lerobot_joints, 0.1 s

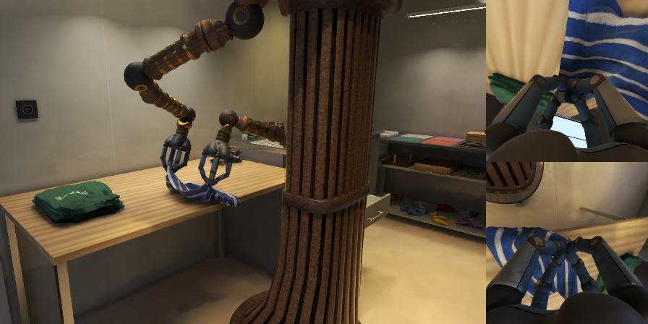R joints -86 -5 31 113 15 -90 13, 331 198 912, 0 39 -92, 70 66 27, 1, tips 0 -11 173, 10 0 172, -2 9 172, -10 -2 172. L joints 33 69 -115 92 58 -89 141, 617 205 913, 0 39 -92, -33 -87 -37, 2, tips 0 11 175, 9 1 173, 2 -10 174, -10 3 174. Torso joints 549. Base. Camera -752 1102 1319, 68 -70 -22, -71 -70 0
{"right_j1.pos": -85.8, "right_j2.pos": -5.0, "right_j3.pos": 30.5, "right_j4.pos": 113.4, "right_j5.pos": 14.9, "right_j6.pos": -89.8, "right_j7.pos": 12.7, "right_grip.pos": 0, "right_thumb_x.pos": 0.0, "right_thumb_y.pos": -11.2, "right_thumb_z.pos": 173.1, "right_index_x.pos": 10.3, "right_index_y.pos": 0.1, "right_index_z.pos": 172.3, "right_middle_x.pos": -1.7, "right_middle_y.pos": 9.3, "right_middle_z.pos": 172.3, "right_ring_x.pos": -9.7, "right_ring_y.pos": -1.9, "right_ring_z.pos": 171.9, "left_j1.pos": 32.7, "left_j2.pos": 68.8, "left_j3.pos": -115.2, "left_j4.pos": 92.3, "left_j5.pos": 57.9, "left_j6.pos": -89.2, "left_j7.pos": 141.5, "left_grip.pos": 1, "left_thumb_x.pos": 0.0, "left_thumb_y.pos": 11.3, "left_thumb_z.pos": 174.5, "left_index_x.pos": 9.0, "left_index_y.pos": 1.4, "left_index_z.pos": 172.8, "left_middle_x.pos": 1.6, "left_middle_y.pos": -9.8, "left_middle_z.pos": 174.3, "left_ring_x.pos": -10.3, "left_ring_y.pos": 2.5, "left_ring_z.pos": 174.2, "t1.pos": 549.3, "forward.pos": 0.0, "left.pos": 0.0, "turn_left.pos": 0.0}

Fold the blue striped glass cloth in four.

{"right_j1.pos": -84.6, "right_j2.pos": -9.3, "right_j3.pos": 30.6, "right_j4.pos": 116.5, "right_j5.pos": 20.2, "right_j6.pos": -85.0, "right_j7.pos": 12.1, "right_grip.pos": 0, "right_thumb_x.pos": 0.0, "right_thumb_y.pos": 7.1, "right_thumb_z.pos": 159.5, "right_index_x.pos": -18.5, "right_index_y.pos": 0.1, "right_index_z.pos": 149.8, "right_middle_x.pos": 0.3, "right_middle_y.pos": -20.4, "right_middle_z.pos": 148.2, "right_ring_x.pos": 19.3, "right_ring_y.pos": 0.1, "right_ring_z.pos": 149.5, "left_j1.pos": 28.1, "left_j2.pos": 68.9, "left_j3.pos": -115.1, "left_j4.pos": 89.9, "left_j5.pos": 58.5, "left_j6.pos": -93.4, "left_j7.pos": 143.5, "left_grip.pos": 0, "left_thumb_x.pos": 0.0, "left_thumb_y.pos": -10.5, "left_thumb_z.pos": 158.3, "left_index_x.pos": -22.3, "left_index_y.pos": 0.3, "left_index_z.pos": 146.7, "left_middle_x.pos": 0.2, "left_middle_y.pos": 23.9, "left_middle_z.pos": 146.1, "left_ring_x.pos": 23.1, "left_ring_y.pos": -0.3, "left_ring_z.pos": 145.9, "t1.pos": 549.1, "forward.pos": 0.0, "left.pos": -0.2, "turn_left.pos": 0.0}
